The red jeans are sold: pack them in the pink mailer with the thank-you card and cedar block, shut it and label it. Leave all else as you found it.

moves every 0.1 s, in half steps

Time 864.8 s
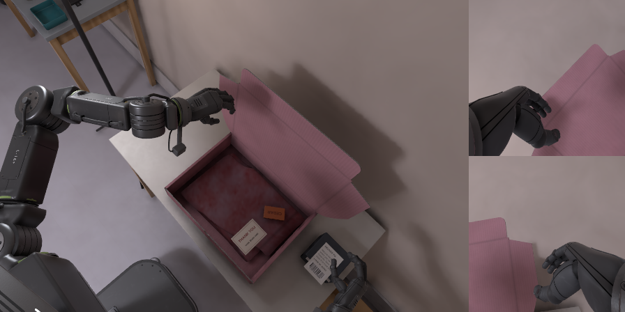C566 R583708270492542591585455528030t512518604i518561605m503561605r490561602l477563592e533681160 L504668350543587525424550457030t513482604i517439605m503439605r490439602l477437592e398667348

B491476515
B489474517
B493483510
hold
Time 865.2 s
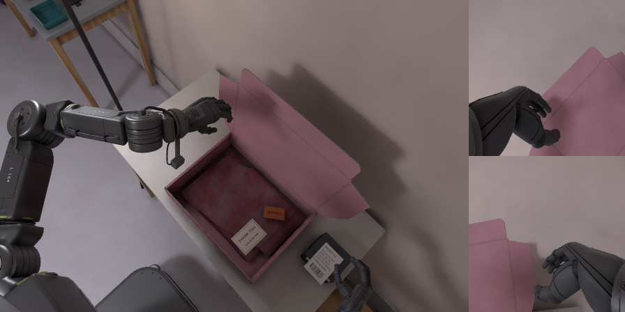C566 R585708265489541591583454531030t512518604i518561605m503561605r490561602l477563592e538681156 L502667342542587527426550455030t513482604i517439605m503439605r490439602l477437592e396667339

hold
hold
hold
R499496489500500500500
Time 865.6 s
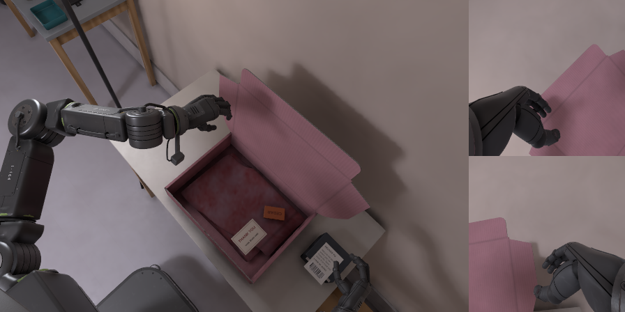C566 R584709268489542590583455532030t512518604i518561605m503561605r490561602l477563592e539681156 L502669346542587526426549454030t513482604i517439605m503439605r490439602l477437592e396667339

hold
hold
hold
hold
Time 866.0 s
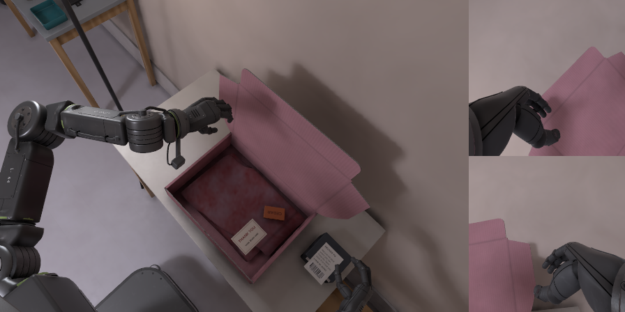C566 R585708266489542590583455531030t512518604i518561605m503561605r490561602l477563592e538681156 L502668344542587527426550455030t513482604i517439605m503439605r490439602l477437592e397667339

hold
hold
R496498497
R501496506499502503500 L505496506
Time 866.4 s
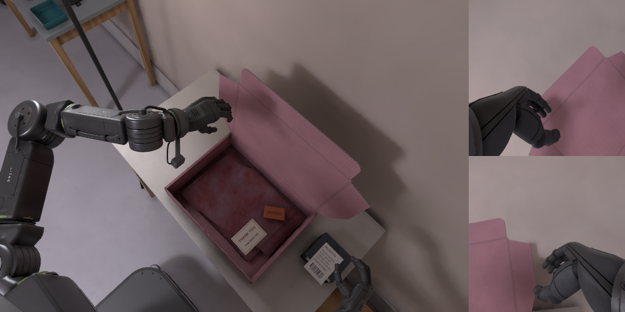C566 R584708267489542590583455532030t512518604i518561605m503561605r490561602l477563592e538681156 L502668344542587527426550454030t513482604i517439605m503439605r490439602l477437592e397667339

R511488532496506511500 L528490531497500499500
R526480556493510521500l500499500 L558484554495498498500
R545474574488512530500t501505500i500498500m500499500 L583478564492492497500
R561470579486510536500t500499500i500501500m500501500r500499500 L599472560491488495500
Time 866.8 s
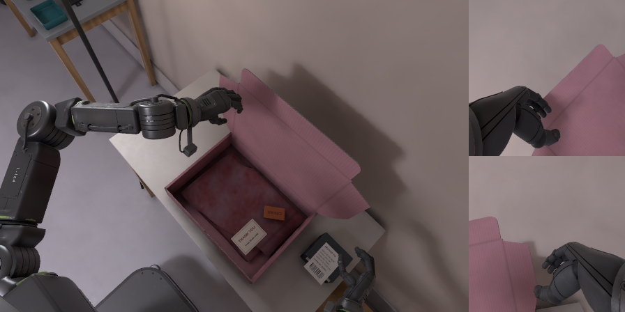C566 R587707273489543590588462529030t512518604i518561605m503561605r490561602l477563592e542678164 L508666350542587525426549453030t513482604i517439605m503439605r490439602l477437592e404666338

R572464578486508538500t500504500i500498500m500499500 L608468551490484494500e616472469
R577460575486508538500t500499500i500501500m501500500 L612464547490482494500
R578456577484508539500t500504500i500498500m500499500e508464634 L615464543492480493500
R570460570485508537500t500498500i500499500e502492631 L603466541493482495500
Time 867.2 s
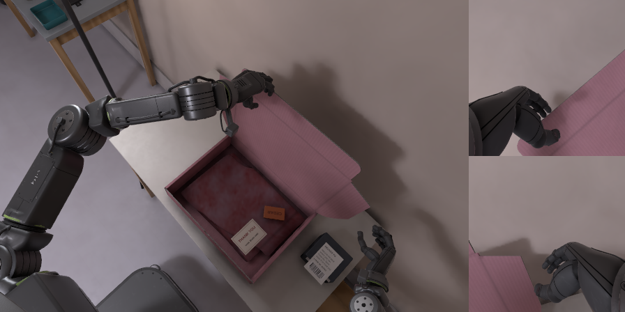C566 R601700288481547586595488528027t513521604i518560605m504560605r490560602l477562592e545669183 L529661360542588523433547442030t513482604i517439605m503439605r490439602l477437592e425661332

R547476546i500499500e500506596 L569478526496488496500
hold
R504496503
R495494498500502500500
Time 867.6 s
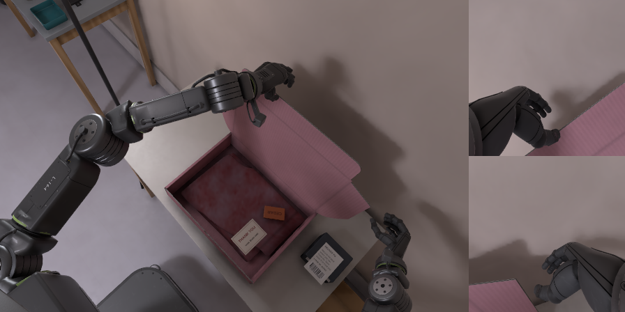C566 R607698293478549584597500526028t513519604i518559605m503560605r490560602l477562592e545669194 L539658363542588523436546438030t513482604i517439605m503439605r490439602l477437592e435658325

hold
Lm500501500r500501500l500501500
R500500500 L500514500497500504500t500497500i500501500l500502500
R501500497 L500532500493500508500t500500501i500499500l500501500
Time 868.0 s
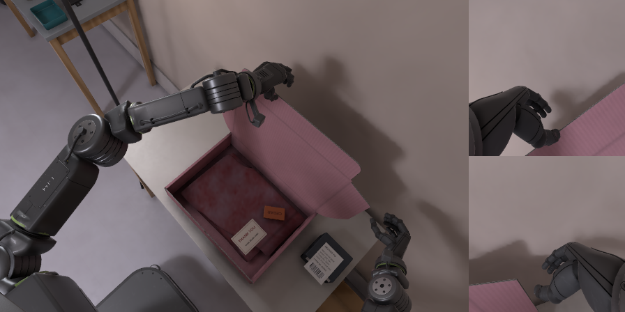C566 R607698293478549584597500526028t513519604i518559605m503560605r490560602l477562592e545669194 L539658363542588523437546438029t513482604i517439605m503440605r490439602l476438592e436658325

L499546498487500511500t500499500i501500500r500503500l500502500
L499550498487500513500t501487497i500507499m500504499r500505500l500505500
L499548498487500513500t500496500i500502500m500503500r500503500l500503500
L498544501488500512500t500497500i500503500m500505500r500504500l501504500
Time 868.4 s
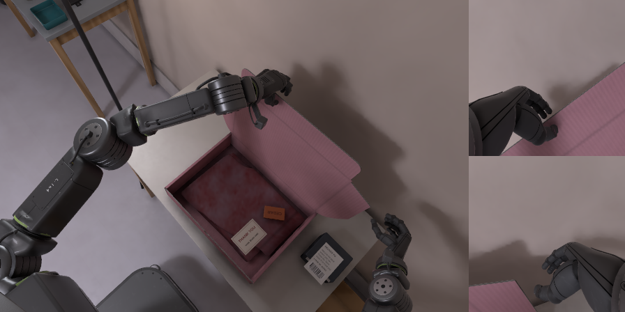C566 R608698293478549584597500525028t513519604i518559605m503560605r490560602l477562592e545669194 L539666363536592517434538435020t513475603i518443605m503442605r490443602l476441592e438660324

L498542501487498511500t499500502i500502501m500504501r500505500l501505500
L497540499487500511500m500505500
L496530500491500509500t500498500i500504500
Lt500494498
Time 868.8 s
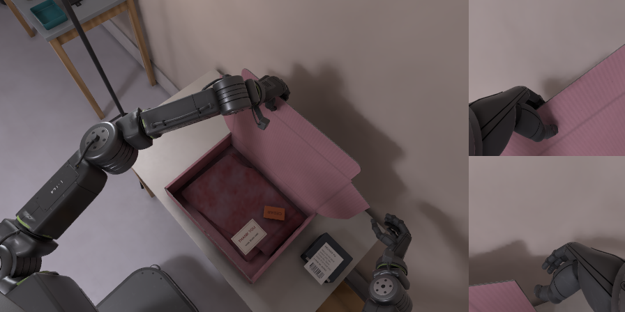C566 R608698293478549584597500525028t513519604i518559605m503560605r490560602l477562592e545669194 L539674363529595510432528433015t513474605i518445605m503448605r490448602l477446592e441662322

L495506498t500499500i500503500
Li500501500m500501500r500502500l500501500
Lt500497500i500505500m500505500r500506500l500505500
Lt500495500i500505500
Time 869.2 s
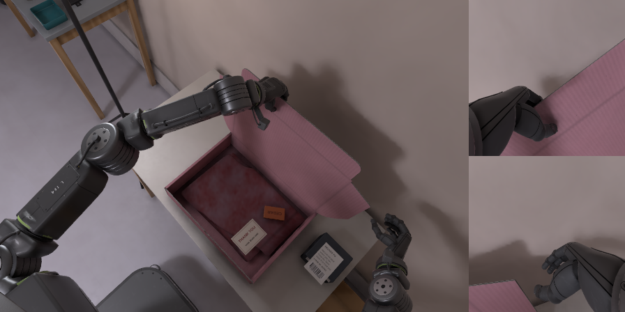C566 R608698293478549584597500525028t513519604i518559605m503560605r490560602l477562592e545669194 L539675363528596509431527433010t513472605i518448605m503450605r490450603l477448592e441662322

Lt500495500i500505500m500505500r500506500l500505500
Lt500495500i500505500m500505500r500505500l500505500
Lt500499500i500505500m500505500l500505500
Lt500497499m500501500r500502499l500501500
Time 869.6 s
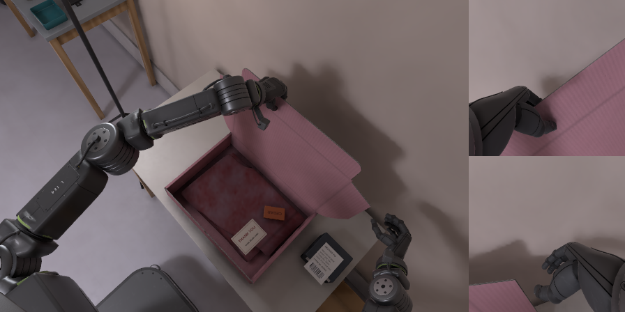C566 R608698293478549584597500525028t513519604i518559605m503560605r490560602l477562592e545669194 L539674363528596509431527433001t513469605i518455606m503456606r489456603l477454592e441662322

Lt502481492i499508496m500503497r500504498l500502499
Lt504467482i499514492m501506495r501505498l501502499
Lt506461475i499518489m501509494r501506497
Lt506463476
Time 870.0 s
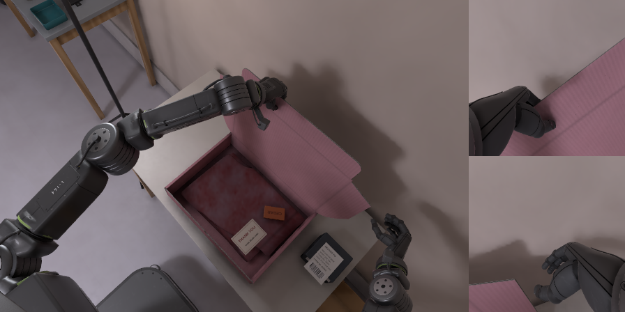C566 R608698293478549584597500525028t513519604i518559605m503560605r490560602l477562592e545669194 L539675363528596509431527433000t512466604i516456604m504456604r489456603l476454592e441662322

Lt506464477r501507497l501503499
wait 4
R492496497 L493496499
hold
hold
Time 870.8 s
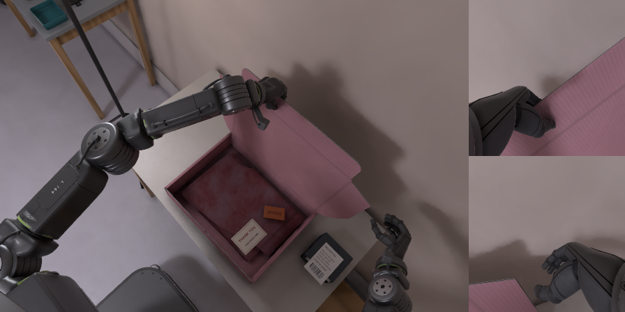C566 R607698293478549584597500526028t513519604i518559605m503560605r490560602l477562592e545669193 L539675363528596509431527433000t513466604i517456604m504456604r489457603l476454592e441662322

hold
L487498491512498488500
L479500484523498475500
L471504477532498466500
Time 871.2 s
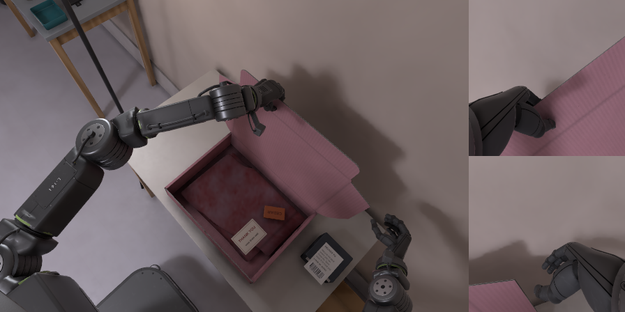C566 R608698293478549584597500526028t513519604i518559605m503560605r490560602l477562592e545669193 L538675362535592517433537435000t513466604i517457604m504456604r489457603l476454592e436664326

L467506474533498463500r502508496
L470510475533500463500
Re499504507 L472512476533500463500e444548527
L476514478535500463500
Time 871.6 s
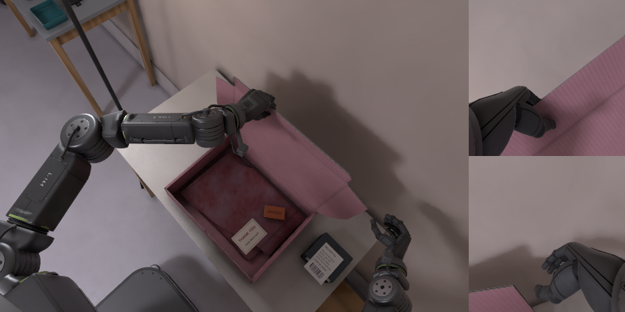C566 R607697293478549584597500526028t513519604i518559605m503560605r490560602l477562592e545669193 L533675358552579533443561446000t513467604i517457604m504457604r490457602l476454592e424672333

L479516479535498463500t505464477m500508496r501506497
L480518483534498461500
L484520486534498461500
L488522488536498460500
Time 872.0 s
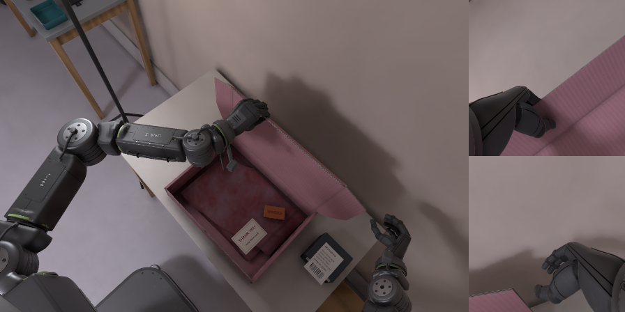C566 R607698293478549584597500525028t513519604i518559605m503560605r490560602l477562592e545669193 L531677355566558547457581460000t513466604i517457604m503457604r490457602l476454592e417682336

L488524490536498460500e487580491
L489526492536498460500e496576487
L490528494536500460500
L490530494534500461500
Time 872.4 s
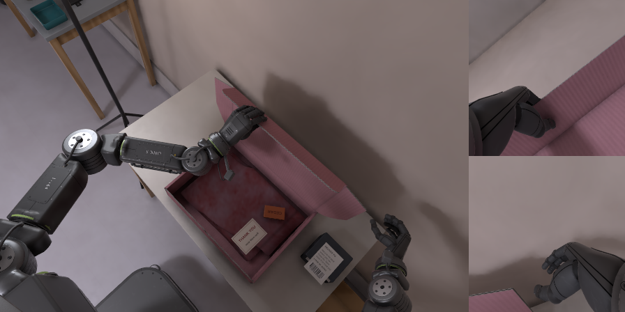C566 R607698293478549584597500525028t513519604i518559605m503560605r490560602l477562592e545669194 L529679354575536556473593477000t513466604i517456604m503457605r490457602l476454592e415693334

L493530495533500459500
L494532496533500459500t504465478r501507496l502504499
L497534499534500461500e527546473
L498536501534500461500e534534474
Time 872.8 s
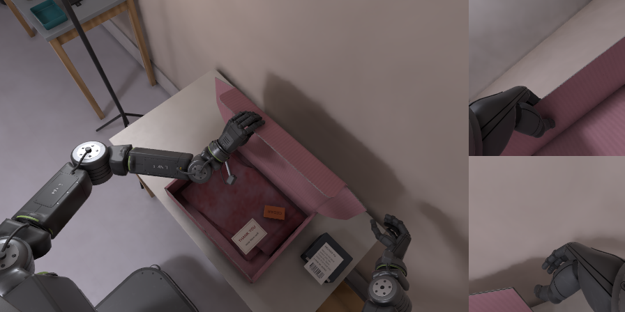C566 R607697293478549584597500525028t513519604i518559605m503560605r490560602l477562592e545669194 L529682353580504560496600499000t513465604i517456605m503456605r490456602l477454592e416703331

L499536503534500461500e545524473
R496498502498500501500 L503536505534502461500t504467479
L504536507533502463500
L507534510533502463500e583520448
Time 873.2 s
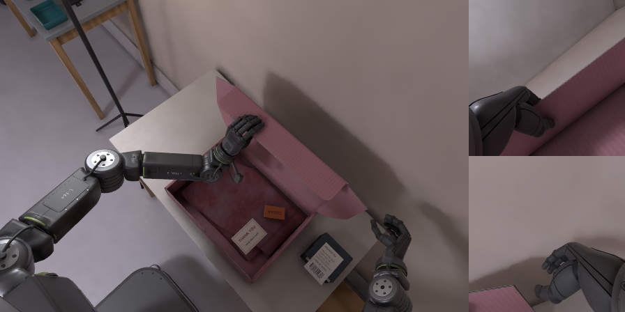C566 R607697293478549584597500525028t513519604i518559605m503560605r490560602l477562592e545668194 L529686354578474557518596520000t512464603i517455605m503455605r489455603l477454592e424706326

L507532510531500467500t503474486i500515492m501508496r501506497l501503499e589518436
R498500501 L506520508511500486500t501491497i500505498m500503499r500502499l500501500e543518461
L503504505489500510500t500501500i500499500m500499500r500499500l500499500
L499490503470500526500t500502500i500499500r500499500l500499500
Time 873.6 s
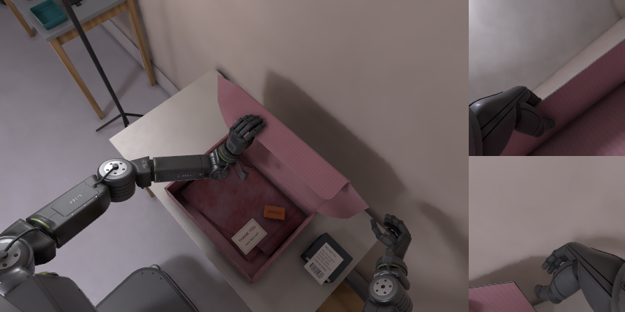C566 R607698293478550584597500525028t513519604i518559605m503560605r490560602l477562592e545668194 L530687355575464555525593527000t512465604i516453605m502453606r489453603l476452592e432709321

L497482504465500533500t500501500i500502500r501501499
L498480501463500534500t500501500i500502499m500501499r500501499
L499480503464500536500t500503500i500499499m500499499r500499499l500498499
L499480503464500536500t500508501i500494499m500494499r500495499l500494499
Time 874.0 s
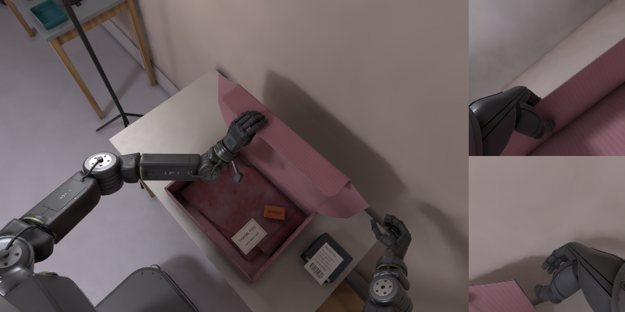C566 R607698293478550584597500525028t513519604i518559605m503560605r490560602l477562592e545668194 L531684356580494560504600504004t512467603i516450605m502451605r489451603l476449592e422709325

L498478501464500536500t500504500i501497499m501497499l499495499
L498476501466500535500t500508500i501492499m501492499r501493499l501492499e482480518
L497474499465502533500t500504500i501497500m501497500r500496500e486464522
L494472496467502532500t500508501i500494501m500495501r500494500l501492499
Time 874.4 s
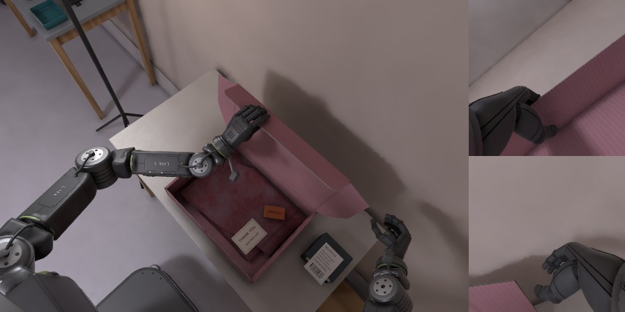C566 R607698293478550584597500525028t513519604i518559605m503560605r490560602l477562592e545668194 L531682356578523559483597484019t512475604i517443605m503444605r490444602l477441591e418707328

L492472493467502532500i500498501l501494500
L487468487469500531500t501506500i500496500m500496500r500496500l500494500
L480464483470500530500t501502500i500499500m500498500r500499500l499501501
L471460481472500525500t500504500i500497500m500497500r500497500l499500501
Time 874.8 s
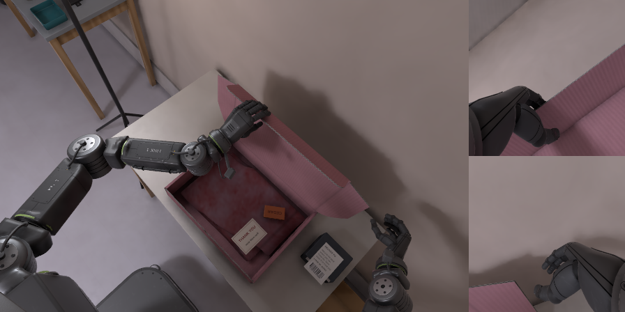C566 R607698293478550584597500525028t513519604i518559605m503560605r490560602l477562592e545668194 L529677354572546552467589468028t513481604i517440605m503440605r489440602l477436591e417697333

L460460482474502520500
L449464492474504511500t500503500i500498500m500497500
L437470504475506503500t500501500m500499500e449468519
L426480526472508494500e430482517
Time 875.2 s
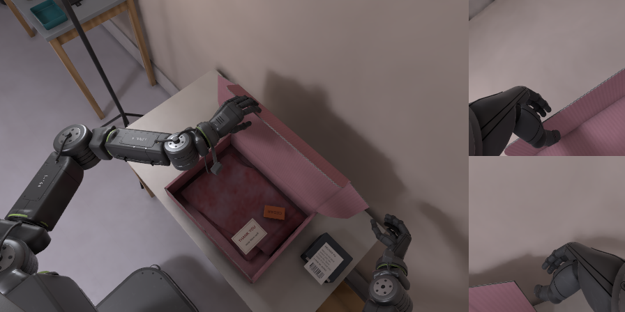C566 R607698293478550584597500525028t513519604i518559605m503560605r490560602l477562592e545668194 L521672353570557543461581456033t512483604i517438605m503438605r489438602l477435592e411690336

L417490545471508487500l500501500e413492514
L410504567468510480500e399506508
L407514584465510475500t500499500m500501500r500501500e394512501
L406524593464512473500i500501500
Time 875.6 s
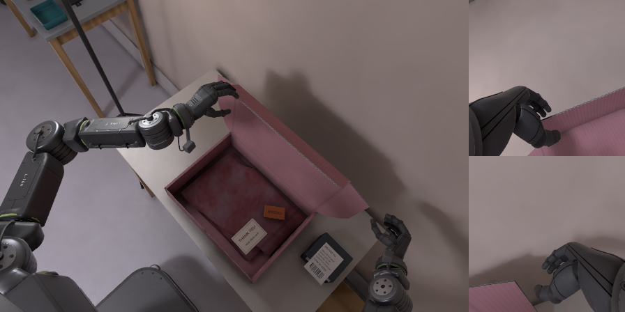C566 R607698293478550584597500525028t513519604i518559605m503560605r490560602l477562592e545668194 L507672364578556528467575443032t512483605i517438605m503439605r489438602l477436592e395690338

L408526599463510471500i501500500l500501500
L418530596462510477500t500499500i500501500
L429532591461508479500r500501500
L446534585459504485500i500501500m500501500
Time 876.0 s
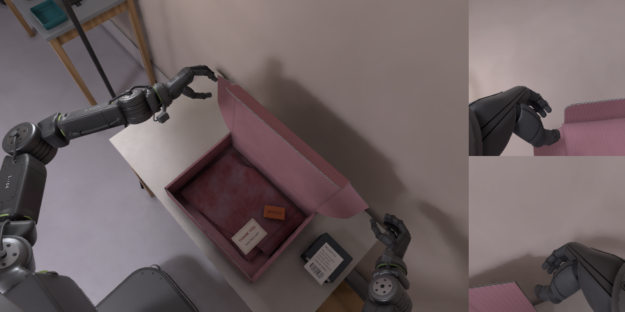C566 R607697293478550584597500525028t513519604i518559605m503560605r490560602l477562592e545668194 L494678379586549511472565429031t513482605i518439605m503439605r489439602l477437592e381691337

L460536578457502490500l500501500
L477538571456500497500i500501500
L491540567454498502500e519444511
L502542564453496505500
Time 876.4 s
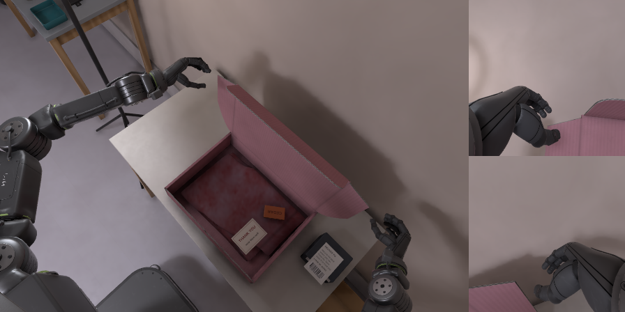C566 R607697293478550584597500525028t513519604i518559605m503560605r490560602l477562592e545668194 L490685391587548498473545415030t513482605i518440605m503440605r489439602l477438592e379685337

L508542561453496508500t500499500m500501500
L510542562453496510500
L511540559453496510500r500501500
L513544558452498511500
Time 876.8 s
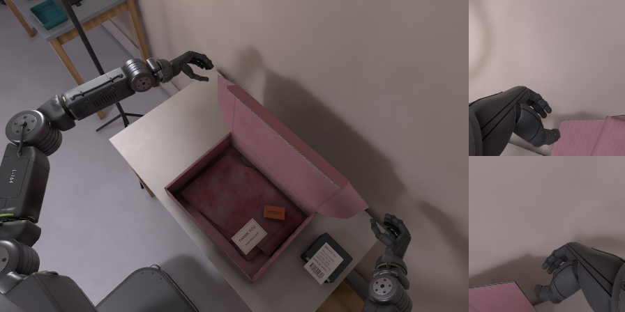C566 R607698293478550584597500525028t513519604i518559605m503560605r490560602l477562592e545668194 L492691401585551488474522406029t513482605i518440605m503441605r489439602l477438592e388679339

L515542553453498510500
L511532535468500507500
hold
hold
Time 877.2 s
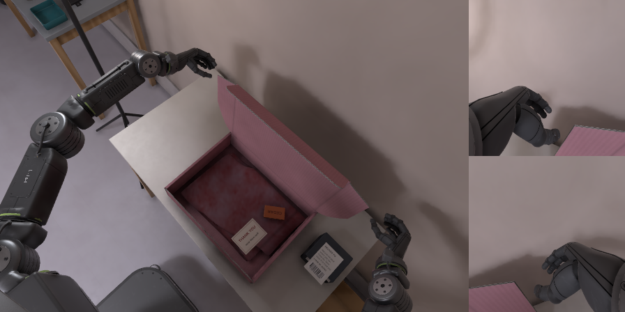C566 R607698293478550584597500525028t513519604i518559605m503560605r490560602l477562592e545668194 L494697408583551477473500404029t513481605i518440605m503441605r489440602l477438592e401681339

L498498496498498501500
L497498495
hold
hold
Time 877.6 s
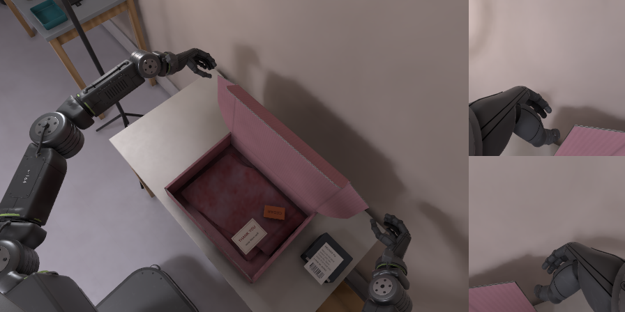C566 R607698293478550584597500525028t513519604i518559605m503560605r490560602l477562592e545668194 L494697408583551477474500403029t513481605i518440605m503441605r489440602l477438592e401681339

hold
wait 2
L500498496
hold
hold
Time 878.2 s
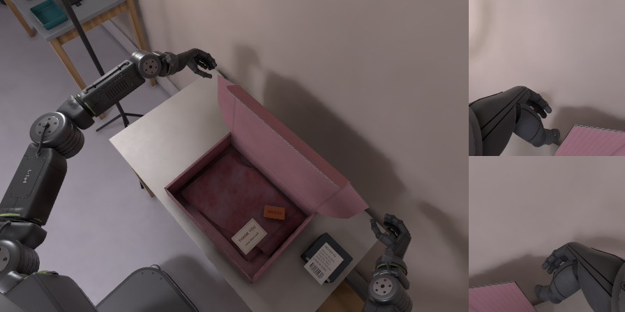C566 R607698293478550584597500525028t513519604i518559605m503560605r490560602l477562592e545668194 L494697408583551477474500403029t513481605i518440605m503441605r489440602l477438592e401681339

hold
R480498510504498498500t500501500m500499500r500499500l500499500 L504498480501500497500r500501500l500501500
R464498522506496499500t500504500i500498500r500498500l500497500 L512498465501502493500t500495499i500502500m500502500r500502500l500502500
R452498535508496498500t500501500i500499500m500498500l500498500 L522500454t500498500
R448498539507496501500t500503500i500498500m500499500r500498500l500497500 L533500450501504493500t500495499r500502500l500503500
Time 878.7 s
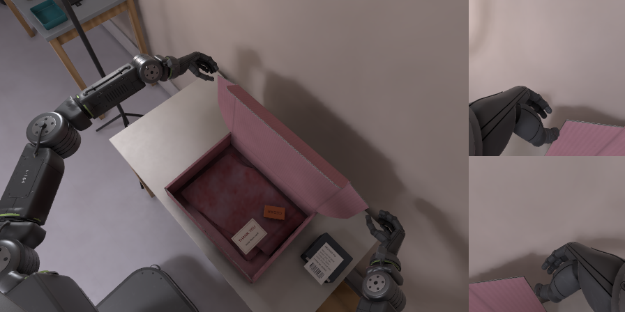C566 R603698296477548585596499527025t513521604i518558605m503559605r490559602l477560592e545668193 L496697404584549477473501404025t513479604i518441605m503442605r489442602l477439592e398681339

R450498543507496501500t501509498i500495499m500497499 L540500451499504494500t501489498i500506499m500503499
R453498541505496502500t500501500i500499500m501500500l500499500 L542498455499504494500t500498500i500501500m500501500
R467500528t501508498i500496499m500497499 L531498467497504495500t500493498i500505499m500503499
R480498514503498501500t499496501i500501501m500500501 Lt499506501i500499500m500499500
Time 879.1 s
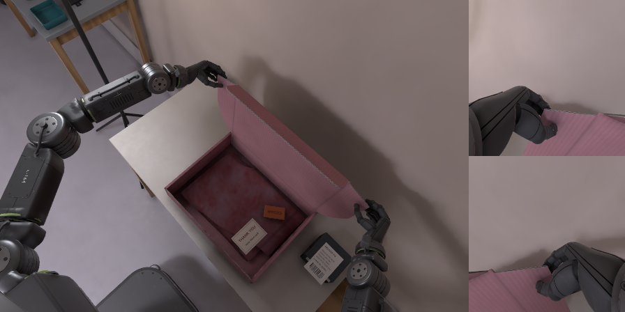C566 R596698303475545586596499529018t513525603i518555605m504557605r490557602l477559592e544666196 L503697397585546475471501404016t513473603i518445605m503444605r490443602l477441592e399682339

Rt500502500i500499500 L502498490m500499500
Rt499497502i500501501m500500501r500498500l500498500 Lt500503502i500500501m500502501r500503500l500503500
Rt500502501i500496500m500495500r500495500l500495500 Lt500498501i500503501m500504501r500505500l500505500
Rt500502501r500495500 Lt500496500m500505500r500505500l500505500
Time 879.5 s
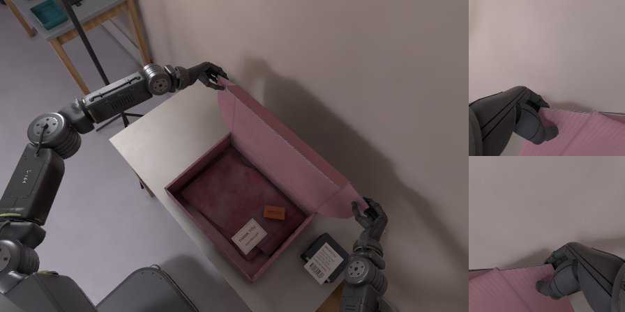C566 R595698304474544586596499529018t513525605i518555605m503556605r490555602l477557592e544666197 L503697396585545474471501404018t512476605i518445605m503446606r489445602l477444592e399682339

Rt500505500i500495500m500495500r500495500l500495500 Lt500495500i500506500m500506500r500505500l500505500
Rt500505500i500495500m500495500r500495500l500495500 Lt500495500i500506500m500506500r500505500l500505500
Rt500505500i500495500m500495500r500495500l500495500 Lt500496500i500506500m500506500r500505500l500506500
Rt500500499i500495500m500495500r500499500l500495500 Lt500497500i500506500m500506500r500501500l500506500
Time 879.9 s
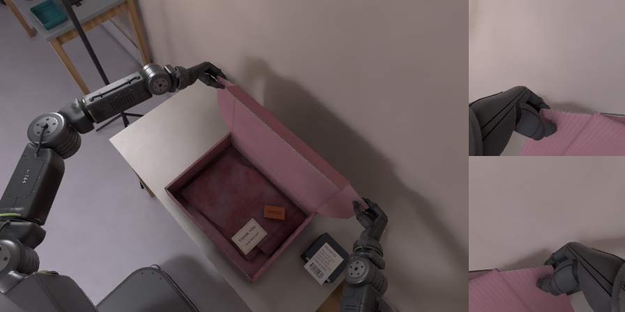C566 R595698304474544586596499529007t513529605i518548605m503549605r490550603l477550592e544666196 L503697396585545474471501404007t512472605i518452606m503453606r489450603l477449592e399682339

Ri500495500m500495500l500495500 L500498496t500498500i500506500r500501499l500507500
Ri500495500m500495500l500495500 Lt501490497i500505498m500502499r500503499l500507499
Rt500506499i500498499m500499499r500498499l501499500 Lt502481493i499507496m501503497l501504499
Rt501510498i500497498m500499499l501499500 Lt503477491i499507496l502504499
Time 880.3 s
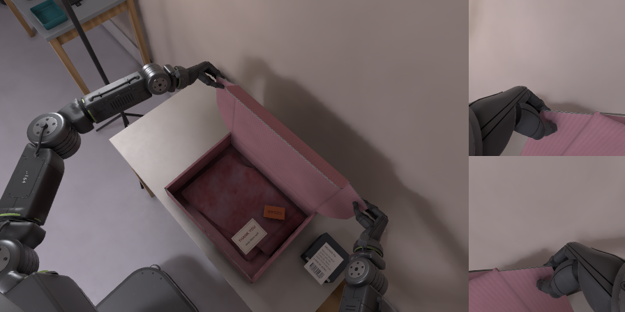C566 R595697304474544586596499529004t513528604i518544606m503545606r490550603l476546592e544666196 L503697396585546474471501404002t512471605i518458605m503456606r489451602l475453593e399682339

R497498499t501511497i499497498m500499498l501499500 Lt503480492i500505497r501503499l503504499
Rt501510497m500496498r500498499l501498499 Lt503479492i500507497m500505498
Rt501511497i499496499l501497499 Lt502479491i499508496m500506497r501504498l503505498
Rt501511496i500495498r500497499 Lt502478490i499509496
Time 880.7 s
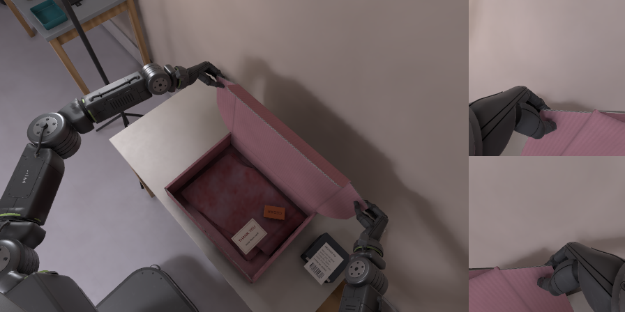C566 R595697304474544586596499529001t513531604i517543605m503546605r489550602l476547592e544666197 L503697396585546474470501404000t513469605i518458604m504455605r490451602l475452593e399682339

Rt501513496m501495498 Lm500506497
Rt501514495i500494498 Lr500503499l504504498
Rt502515494i499494497m501494497
Rt502517494i499493497r501497499 Ll504503499
R498500496t502518493i499492497
R500500496
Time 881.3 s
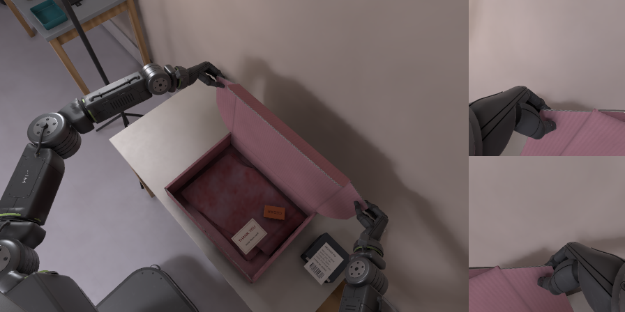C566 R595697304474544586596499529000t513532604i517543605m504545605r490549602l476546592e544666196 L503697396585546474470501404000t512468604i518458604m503455605r490452602l475452592e399682339

Rt502520492i500491496m500493497l501497499
hold
Rt502521491i500491496r500497499 Lt502479491l505503498
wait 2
Lr500504498l504501499
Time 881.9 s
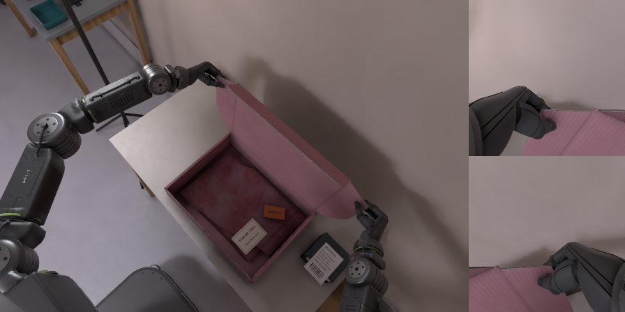C566 R595698304474544586596499530000t513532604i518542605m504545606r490549602l476545592e544667196 L503697396585546474470501404000t513468604i518458604m503455605r490452602l477452592e399682339

Re502514504
Re503524501 Ll503500499
Re504534498
R499498498e504544498 Lt503479491l502499500
